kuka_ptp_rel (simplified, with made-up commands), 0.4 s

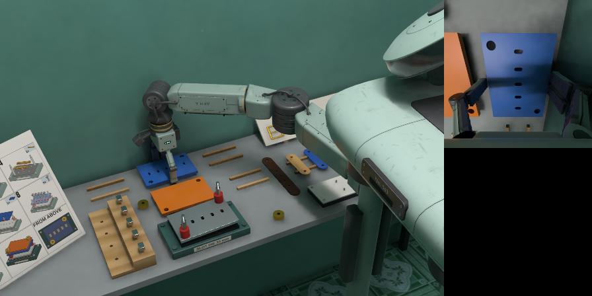R joints -9 95 -95 54 -83 89 -35, 776 390 795, 1 0 -100, 99 13 1, 109. Torso joints 593. Base. Camera -557 571 1774, 80 -21 -57, -29 -96 -5

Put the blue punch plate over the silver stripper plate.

PTP_REL {A1 0.02, A2 -0.14, A3 0.16, A4 -0.30, A5 0.22, A6 0.04, A7 -0.28}
GRIP(90.1)
